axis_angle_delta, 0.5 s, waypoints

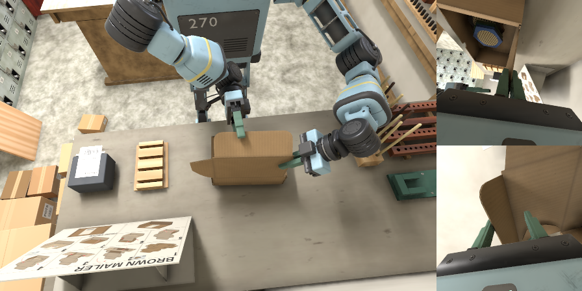R 505 25 237, 99 8 -11, -12 1 -99, 60. L 563 146 174, -6 -70 -71, 100 -10 0, 6. Base. Camera 838 -39 840, -47 0 -89, 8 100 -4

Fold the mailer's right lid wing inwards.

right position: -4.1 -5.3 3.0; rotation: 0.37 0.92 0.08 34.8; gripper: 5.7
left position: 0.0 0.0 0.0; rotation: -0.15 0.33 0.93 0.4; gripper: 0.0
